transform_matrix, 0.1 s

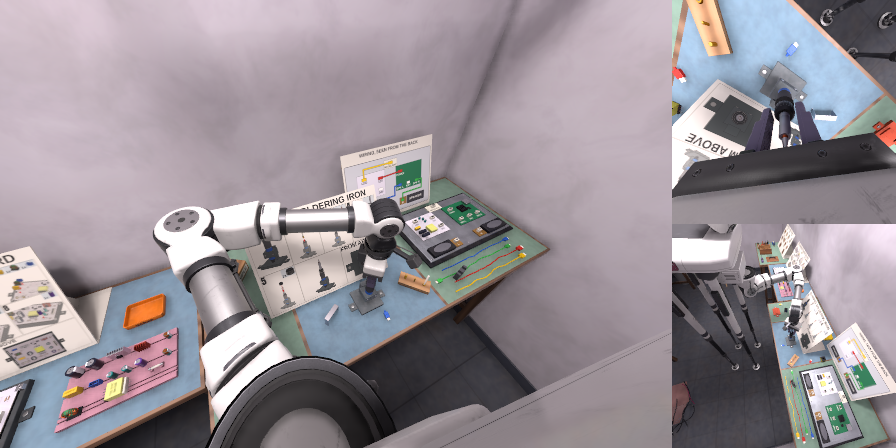R 529 -217 140, 0 1 -100, -83 56 0, 32. Base. Camera 247 -24 681, 67 -21 -71, -30 -95 0
matrix: -0.559 -0.829 -0.002 0.529 -0.829 0.559 0.006 -0.217 -0.004 0.005 -1.000 0.140; gripper: 0.032
base: 0.000 0.000 0.000

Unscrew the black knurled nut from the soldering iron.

matrix: -0.563 -0.826 0.000 0.530 -0.826 0.563 0.006 -0.217 -0.005 0.003 -1.000 0.141; gripper: 0.041
